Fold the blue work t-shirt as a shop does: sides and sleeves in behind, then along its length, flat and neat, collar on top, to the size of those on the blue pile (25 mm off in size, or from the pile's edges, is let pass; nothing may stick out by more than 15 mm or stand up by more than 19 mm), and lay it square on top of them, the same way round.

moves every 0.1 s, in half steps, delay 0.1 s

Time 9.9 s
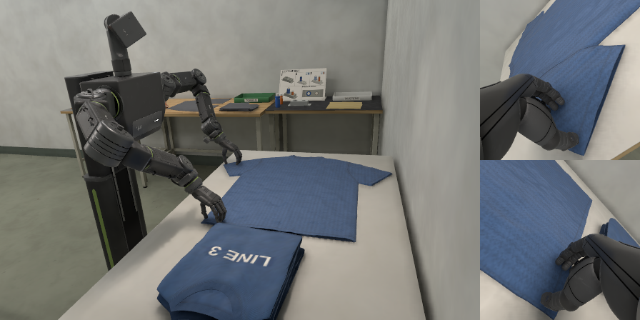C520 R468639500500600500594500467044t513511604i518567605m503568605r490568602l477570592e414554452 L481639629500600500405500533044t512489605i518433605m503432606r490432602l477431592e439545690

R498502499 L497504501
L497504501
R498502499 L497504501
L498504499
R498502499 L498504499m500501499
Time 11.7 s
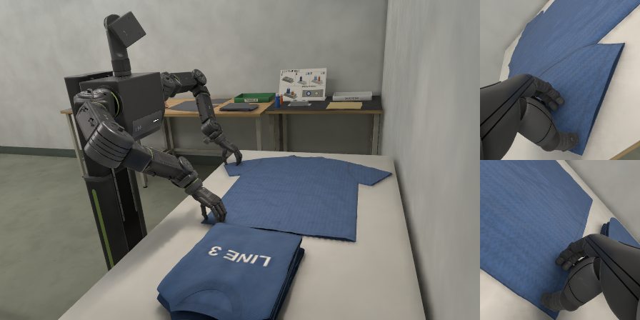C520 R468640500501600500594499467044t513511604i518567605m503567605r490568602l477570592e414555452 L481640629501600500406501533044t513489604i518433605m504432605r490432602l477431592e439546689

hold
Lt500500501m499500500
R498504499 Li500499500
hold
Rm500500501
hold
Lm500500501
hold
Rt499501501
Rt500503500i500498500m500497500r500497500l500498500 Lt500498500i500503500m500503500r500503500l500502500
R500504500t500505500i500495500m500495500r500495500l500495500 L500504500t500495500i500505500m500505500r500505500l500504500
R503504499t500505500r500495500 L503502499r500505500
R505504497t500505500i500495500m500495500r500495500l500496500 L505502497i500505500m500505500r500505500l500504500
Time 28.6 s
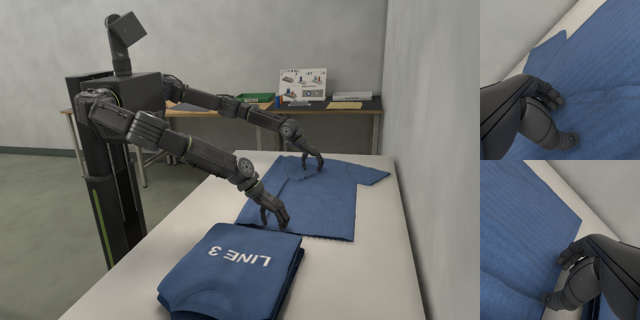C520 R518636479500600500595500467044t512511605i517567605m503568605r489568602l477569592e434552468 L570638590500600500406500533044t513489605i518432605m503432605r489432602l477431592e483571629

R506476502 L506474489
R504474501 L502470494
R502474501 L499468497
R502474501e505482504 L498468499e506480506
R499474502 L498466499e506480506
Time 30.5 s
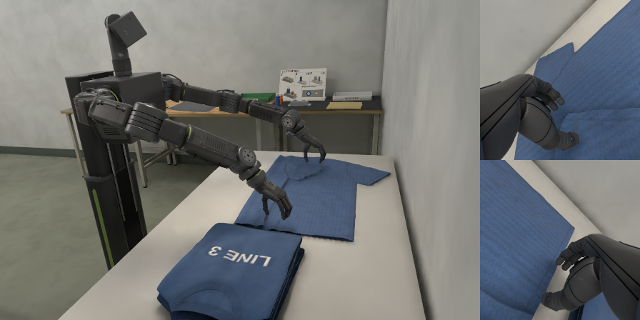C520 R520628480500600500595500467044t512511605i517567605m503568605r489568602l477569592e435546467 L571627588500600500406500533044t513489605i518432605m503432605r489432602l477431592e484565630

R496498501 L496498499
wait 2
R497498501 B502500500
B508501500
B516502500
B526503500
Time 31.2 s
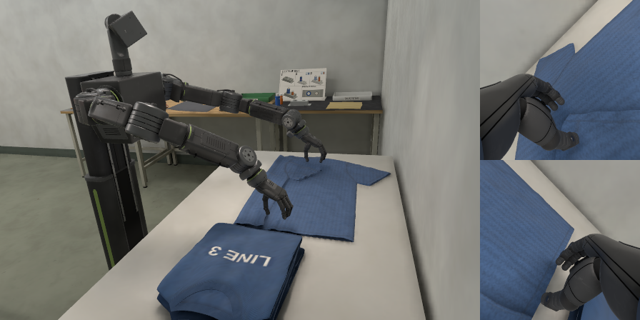C520 R521627480500600500595500467044t512511605i517567605m503568605r489568602l477569592e436546467 L573627588500600500406500533044t513489605i518432605m503432605r489432602l477431592e486565629

B534503500
B541504500
B546504500
B551505500
B553505500
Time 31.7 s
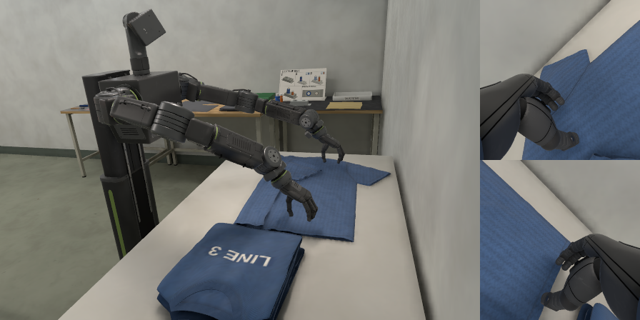C520 R541628475500600500595500467044t512511605i517567605m503568605r489568602l477569592e453546463 L592628583500600500406500533044t513489605i518432605m503432605r489432602l477431592e503565625

B554506500
B553505500
B552505499
B548505499
B543505500
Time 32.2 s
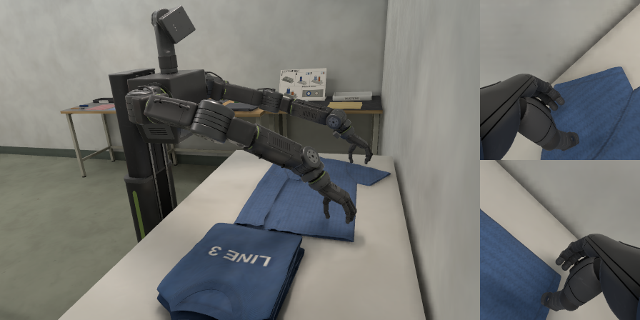C520 R567628468500600500594500467044t512511605i517567605m503568605r489568602l477569592e479546456 L619628576500600500406500533044t513489605i518432605m503432605r489432602l477431592e529565619

B536503500
B528502500
B520502500
B511502500
hold
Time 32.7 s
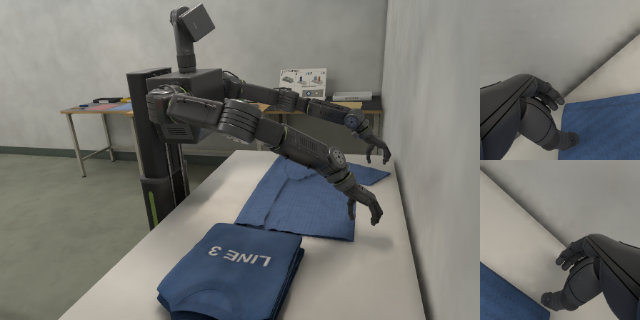C520 R583628464500600500594500467044t512511605i517567605m503568605r489568602l477569592e497546452 L634628572500600500406500533044t513489605i518432605m503432605r489432602l477431592e547565615

hold
hold
hold
hold
hold
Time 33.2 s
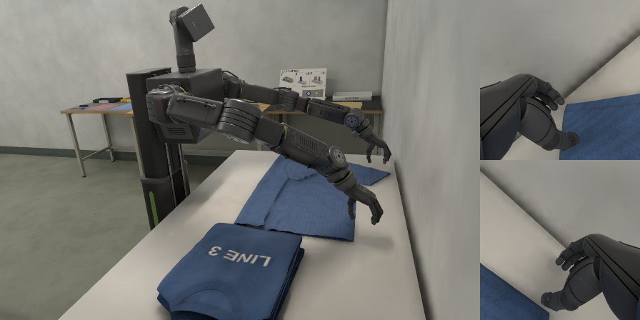C520 R582627464500600500595500467044t512511605i517567605m503568605r489568602l477569592e497546452 L634627573500600500406500533044t513489605i518432605m503432605r489432602l477431592e547565614

hold
hold
R496500501 L496498501
R497508501e503514503 L496508499e501512492
R497524501e503528503 L496522499e501526492
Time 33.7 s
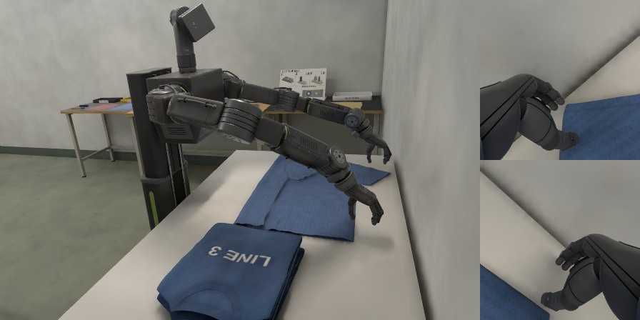C520 R582628464500600500594500467044t512511605i517567605m503568605r489568602l477569592e497546452 L634628573500600500406500533044t513489605i518432605m503432605r489432602l477431592e547566614

R498536499e503540503 L496534499e501538492
R498536499e503542503 L496536501e500540494
R498526499 L496524501e502530494
L496512501
hold
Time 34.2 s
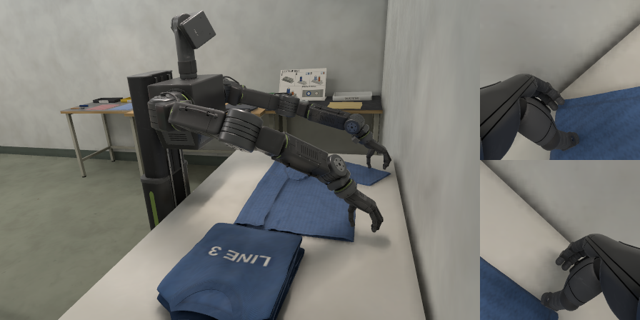C520 R582634464500600500594500467044t512511605i517567605m503568605r489568602l477569592e497552452 L634634572500600500406500533044t513489605i518432605m503432605r489432602l477431592e547572614

hold
hold
R487498500 L500500500
R477498501 L504502501
R466498500 L506502502
R460500500 L506504502
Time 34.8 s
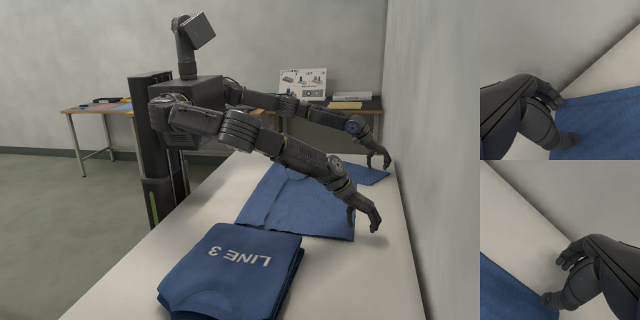C520 R581634464500600500595500467044t512511605i517567605m503568605r489568602l477569592e496552451 L635634573500600500406500533044t513489605i518432605m503432605r489432602l477431592e547572614

R456502500 L508506502
R453502502 L506510502
R456504500 L504512499
R458506501 L502512501
R462512500 L501512498
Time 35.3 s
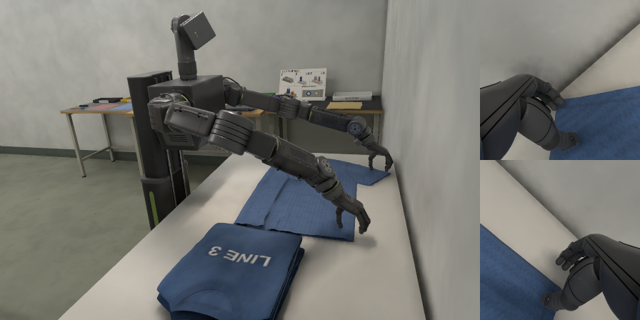C520 R573634464500600500594500467044t512511605i517567605m503568605r489568602l477569592e491551446 L636636573500600500406500533044t513489605i518432605m503432605r489432602l477431592e547573609

R466518502 L500512500
R472522502 L498510499
R479524501 L498508499
L496504501
hold
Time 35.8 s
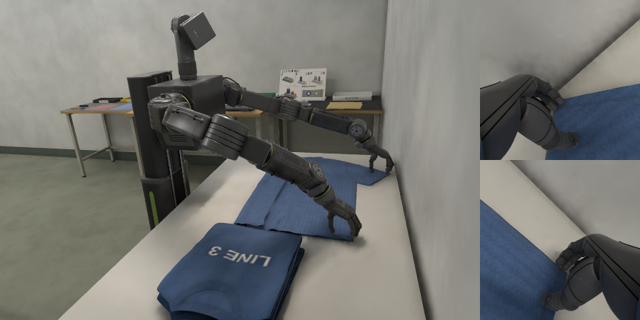C520 R567639465500600500594500467044t512511605i517567605m503568605r489568602l477569592e488553443 L637639573500600500406500533044t513489605i518432605m503432605r489432602l477431592e547574604

R496502501
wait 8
R497500501 L494498500
R497502501 L494500500
R497504501 L493502502
R498506499 L493504502
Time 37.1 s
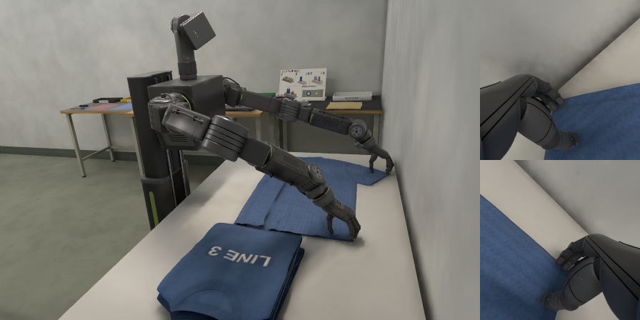C520 R567639465500600500594500467044t512511605i517567605m503568605r489568602l477569592e488554443 L637639573500600500406500533044t513489605i518432605m503432605r489432602l477431592e547574604

R498506499 L496504501
R498508499 L496506501
L496504501m501500500
hold
hold
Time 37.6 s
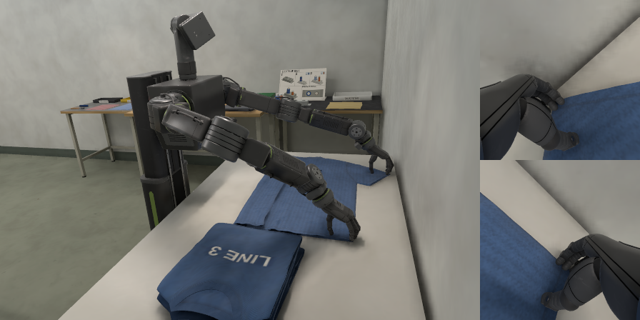C520 R567640465500600500595500467044t513511604i517567605m503568605r489568602l477569592e488554444 L637640573500600499406501533044t513489605i518432605m503432605r489432602l477431592e547574602

R500504500
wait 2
Rm500500501
R497504501
hold
Lm499500501
hold
Rm500501500
hold
Lm500499500
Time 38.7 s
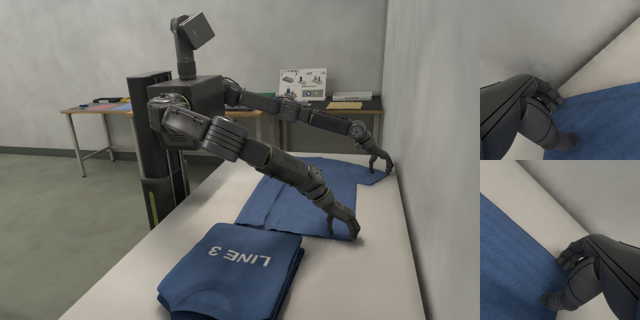C520 R567640465500600500594500467044t512511604i517567605m503568605r489568602l477569592e488554444 L637640573500600500406501533044t513489605i518433605m503433605r489432602l477431592e547574602

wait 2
R496504501t500505500i500495500m500495500r500495500l500497500 L491506501t500495500i500505500m500505500r500505500l500504500
R491504501 L489504503
R488504505r500495500l500497500 L484504505i500505500m500505500r500505500l500504500
R486506504t500505500i500496500m500495500r500495500l500497500 L481504507t500495500i500505500m500505500r500505500l500504500
R486504504t500504500i500496500m500495500r500495500l500497500 L481506507t500496500i500505500m500505500r500505500l500504500
R486504504t501504500i500496500r500495500l500497500 L484506505t500496500i500505500m500505500r500505500l500504500
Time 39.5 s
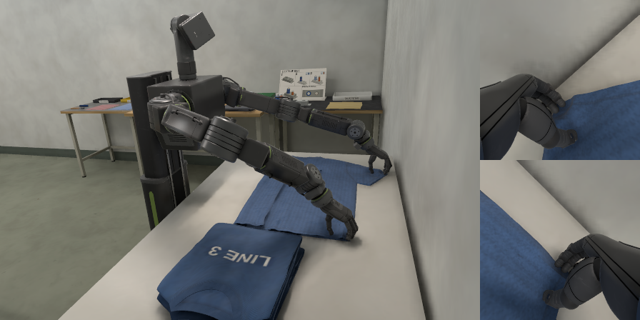C520 R565640465500600500594500467033t512516604i517562605m503561605r489561602l477565592e487554443 L636640573500600500406501533032t512483604i517438605m503439605r490439602l477436592e547575608

R486504504t501503500i500496500m500496500r500495500l500497500 L484504505t500496500i500505500m500505500r500505500l500505500
R486504504t500503500i500496500m500496500r500496500l500496500 L484504505t500496500i500505500m500505500r500505500l500505500
R488506505i500496500m500496500r500496500 L484506503t500497500i500505500m500505500r500505500l500505500
R489506503t500502500i500496500m500496500r500495500l500496500 L486506504t500497500i500505500m500505500r500505500l500505500
R491504503t500502501i500496501m500496501l500495500 L488504505t500497500i500505500m500505500r500505500l500505500
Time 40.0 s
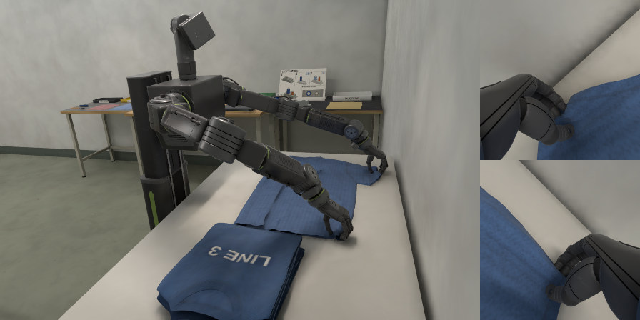C520 R564640466500600500594500467020t512523604i517556605m503556605r489555602l477560592e486554442 L634640574501600500406501533019t512477604i517444605m503446605r490446602l477443592e546575612

R491504501i500496500m500496500r500495500l500495500 L488504505t500497500i500505500m500505500r500505500l500506500
R491506501t500501501i500495500m500496500r500495500l500494500 L491506503t500497500i500505500m500505500r500505500l500506500
Rt500503500i500494500m500495500r500495500l500494500 Lt500497500i500505500m500505500r500505500l500506500
Rt500503500r500495500l500494500 Lt500497500i500505500m500505500r500505500l500506500
R496504501t500504500i500494500m500495500r500495500l500494500 Lt500496500i500505500m500505500r500505500l500506500
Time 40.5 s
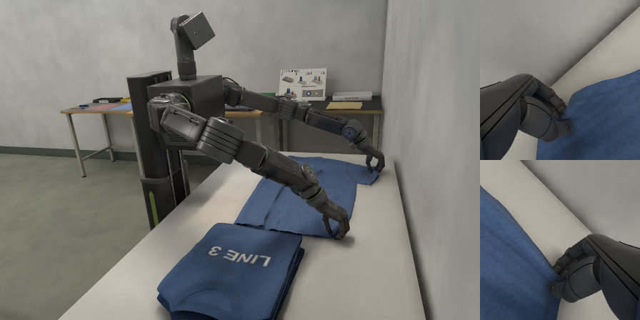C520 R562640466500600500595500467010t512527604i517550606m503550605r489548602l477552592e485554442 L632640574501600499406501533007t513472604i517451605m503454605r489454602l477452592e546575614

Rt500504500i500493499m500495500r500495500l500494500 L496504501t500496500i500506500m500505500r500505500l500506500
R498506499t500505500i500492499m500495500r500495500l500494500 L496506501t500495500i500506499m500506500r500505500l501505500
Rt500506500i500492499m500494500r500495500l500494499 Lt500494500i500506499
Rt500502499i500493498m500494499l501495499 Lt500494500
Rt500504499i500495498m500495499 L496506501t501490497i500506498m501503498
